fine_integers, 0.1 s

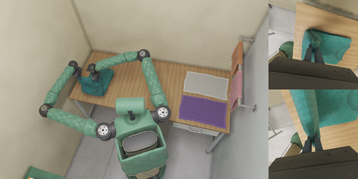R 713 224 1057, 0 0 -100, 85 -52 0, 11. L 817 397 1057, 0 0 -100, 86 -52 0, 11. Base. Camera -566 40 2698, 54 -7 -84, -28 -96 -10
71347,22410,105669,-27393,-15377,69,1125,81706,39748,105686,-27345,-15412,-13,1056,0,0,0

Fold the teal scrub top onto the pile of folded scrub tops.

72999,21349,104730,-27310,-15449,53,600,83482,38682,104773,-27316,-15469,-53,657,-5,-2,2
